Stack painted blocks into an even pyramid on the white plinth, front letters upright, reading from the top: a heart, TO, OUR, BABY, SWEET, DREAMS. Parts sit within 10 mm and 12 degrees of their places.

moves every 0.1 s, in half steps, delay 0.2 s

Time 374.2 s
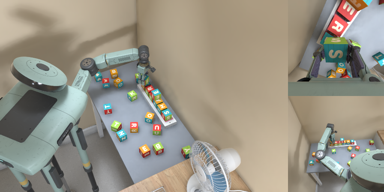C549 R498870612500600500436499423050e411827598

R521500497500552500500
R513510498500530500500
R506518500501514499500
R503520500
R500512500
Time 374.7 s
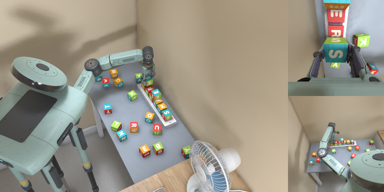C549 R503872611500600500411500455050e416827597

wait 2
R500500500
hold
R500502500
R499508499
R499514499
R500516500
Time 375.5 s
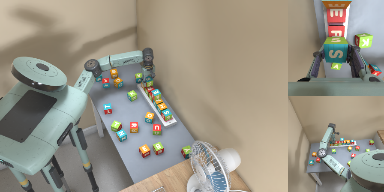C549 R503874611500600500410500456050e415829597

R499514501499500501500
R499510501
R500506500500500500518
hold
hold
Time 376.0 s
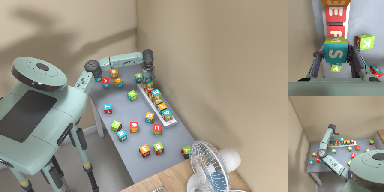C549 R503878611499600500410499456050e415830597

hold
hold
hold
hold
R500494500
R500484500
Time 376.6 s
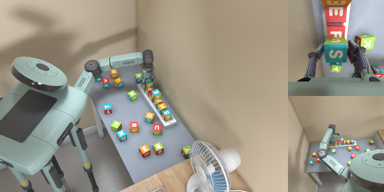C549 R503878611500600500410500456068e415830597

R500458500
R497434500
R487418502e495444493
R472416507500504500500e483442495
R447436514500506500500e452444500
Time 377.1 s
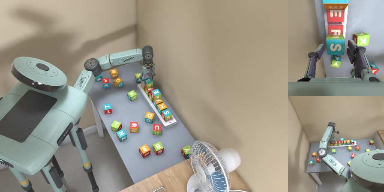C549 R502865612500600500410500456068e415823596

R423460520499508499500e425454505
R401482527499510501500e401474508
R388494529499512501500
R381500530499514501500
R380502529499514501500
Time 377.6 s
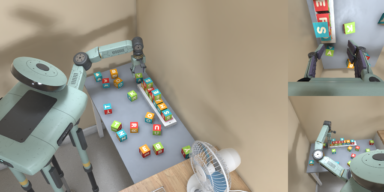C549 R481855617500600500407500463068e395813598

R378504531499514501500e390500490
R378506531500514500500e390486479
R381520530499512501500e395498476
R385536529499512501500e402520477
R394560528499512501500e410538478
